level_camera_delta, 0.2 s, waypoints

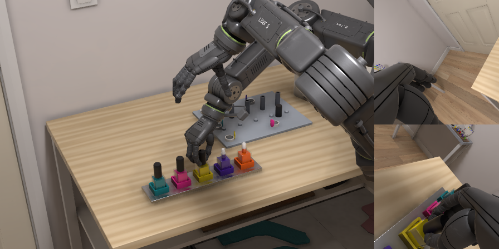R 1 927 1393, 0 100 1, -79 1 -62, 12, tips 12 27 104, 20 53 105, 5 50 104, -8 34 48, -18 34 43. L 8 581 1112, 0 100 0, 100 0 2, 81, tips 13 10 103, 18 -89 104, 3 -90 105, -11 -90 102, -24 -88 86. Base. Camera 993, -2 51 86, 100 4 0

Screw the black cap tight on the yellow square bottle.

R501504499500547500488t504521492i498488496m500492497r500501499l500501499 L499500500 B500500500
